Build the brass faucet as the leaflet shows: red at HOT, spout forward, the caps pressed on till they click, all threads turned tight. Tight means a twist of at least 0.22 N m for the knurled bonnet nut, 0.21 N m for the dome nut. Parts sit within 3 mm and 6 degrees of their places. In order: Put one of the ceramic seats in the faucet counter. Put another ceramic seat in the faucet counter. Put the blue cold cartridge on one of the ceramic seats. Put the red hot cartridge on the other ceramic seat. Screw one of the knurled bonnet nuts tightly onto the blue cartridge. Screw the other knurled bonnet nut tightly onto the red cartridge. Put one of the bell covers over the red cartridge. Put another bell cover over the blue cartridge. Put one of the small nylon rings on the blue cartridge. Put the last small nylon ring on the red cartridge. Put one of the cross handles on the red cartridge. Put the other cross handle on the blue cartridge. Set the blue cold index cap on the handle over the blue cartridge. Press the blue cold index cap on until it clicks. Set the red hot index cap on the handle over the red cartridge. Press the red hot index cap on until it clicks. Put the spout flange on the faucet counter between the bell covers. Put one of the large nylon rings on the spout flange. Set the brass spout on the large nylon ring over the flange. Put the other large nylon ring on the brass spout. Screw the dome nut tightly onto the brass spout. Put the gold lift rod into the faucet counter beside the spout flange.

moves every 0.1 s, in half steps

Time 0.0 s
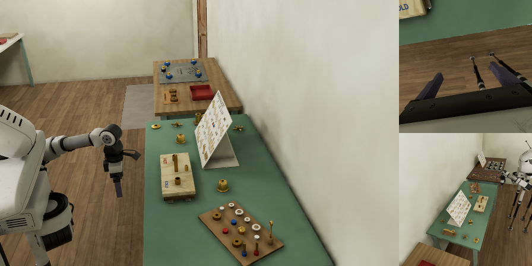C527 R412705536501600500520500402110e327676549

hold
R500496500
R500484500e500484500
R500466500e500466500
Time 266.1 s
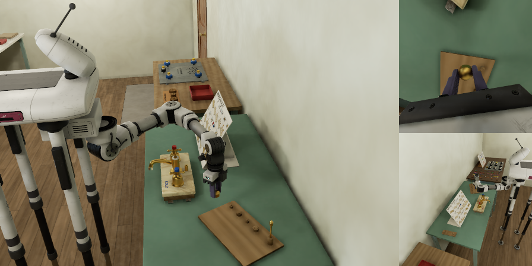C527 R505727552501600499556500583030e459667631

R446474577500464503500
R446474577500462503500
R446472577500462500500
R445474575500462500500
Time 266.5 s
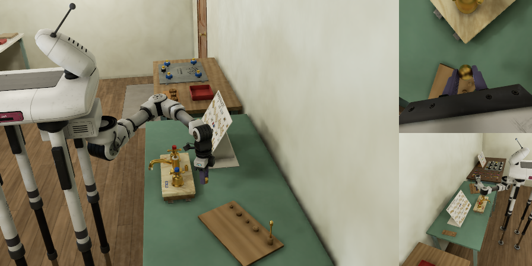C527 R494721569501600499531501595030e442663644

R445474575501462502500
R448474576501462502500
R448472576501464502500e406494537
R446474577500464503500e400494531
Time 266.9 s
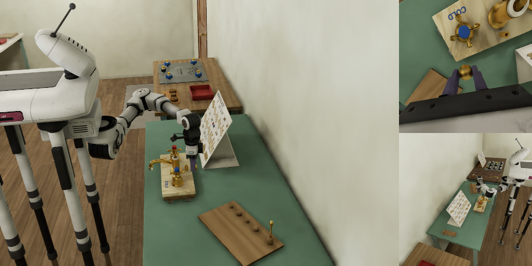C527 R482716585501600499504501600030e422660653

R445474575498464501500e397492524
R445474575500462500500e395492518
R445474575501462502500
R447480574501464502500
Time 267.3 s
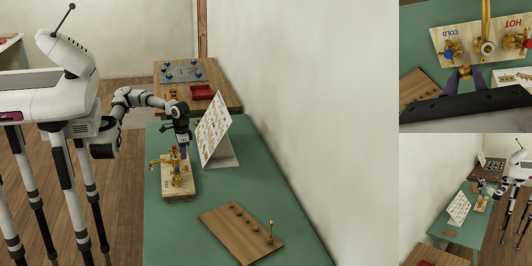C527 R471710602501600499476502597030e399659658

R452496568501466502500
R461514556500470500500
R478524535500480500500
R490526514501488502500
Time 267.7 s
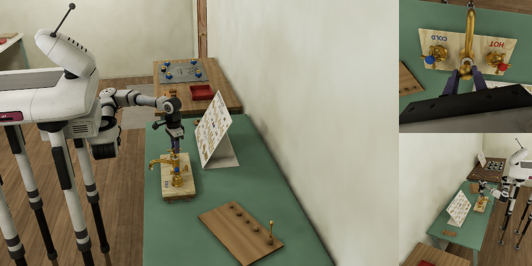C527 R463712613501600499456502590030e383660657

R497516502
hold
hold
hold
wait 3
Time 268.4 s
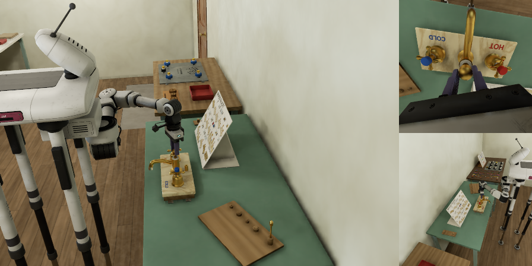C527 R462714614500600499454501589030e383661657

R500506500
R500512500
R500510500499494498500
R500504500499488498500
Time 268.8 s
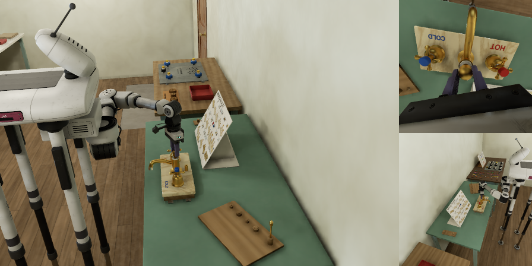C527 R462716614501600499451502587030e383661658

R498502501500480500500
R498504501501474502500
R500504500500470500500
R500506500500470500500
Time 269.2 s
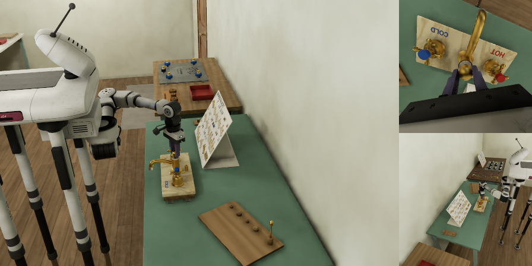C527 R462716614501600499435501576030e383660657

R500506500500474500500
R499508498500482500500
R500510497500488500500
R500514497498494501500
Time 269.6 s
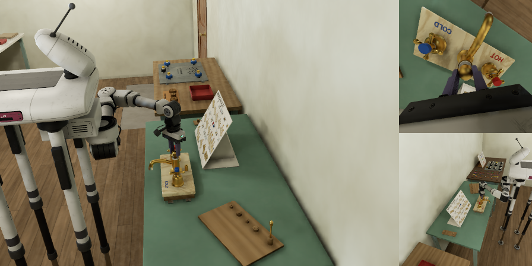C527 R462716614501600500426501568030e382658657

hold
hold
hold
R500508497
R499504496
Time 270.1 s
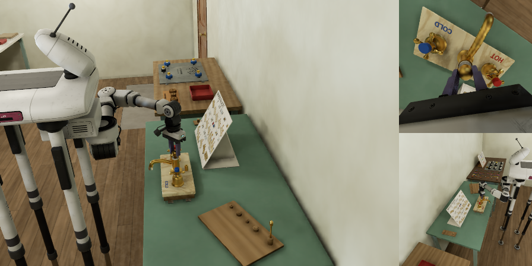C527 R462716614501600499426501567030e382659657

hold
R499502498
R502498499
R503498500
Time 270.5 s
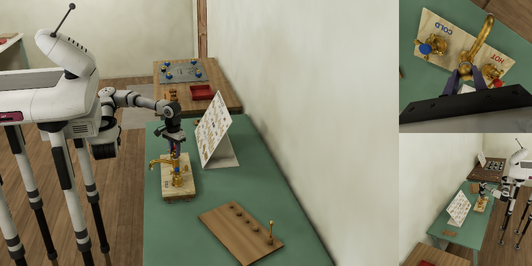C527 R462716613500600499426501568030e382659657

hold
hold
R502500503
R501500504
R500500503
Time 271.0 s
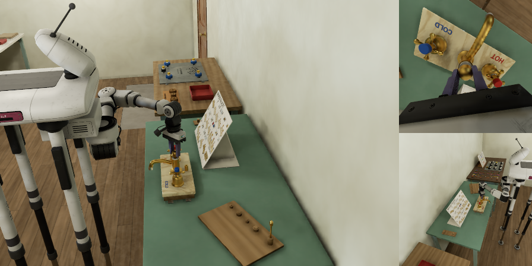C527 R462716614500600498426501568030e382659657

R498500501
hold
R499498498
hold
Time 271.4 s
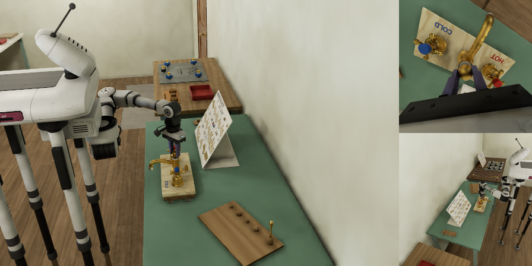C527 R462716614500600499426501568030e382659657

R502500499
R503506500
R501510502
R500508500
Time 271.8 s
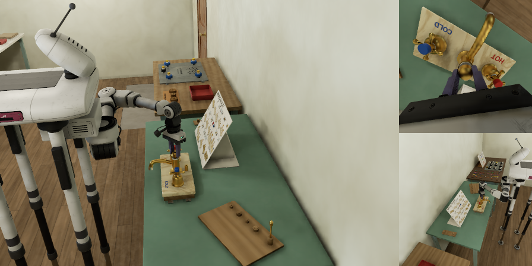C527 R462717614500600499426501568031e382659657

hold
hold
R501502502500542500500e501520504
R501502502500586500500
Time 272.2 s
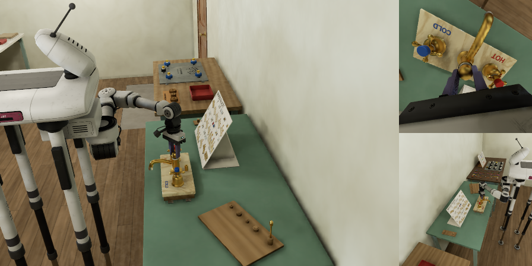C527 R462717614500600499435501576030e383661657

R501502502499604498500
R503502500499606498500
R503502500499606498500
R502502499499606498500
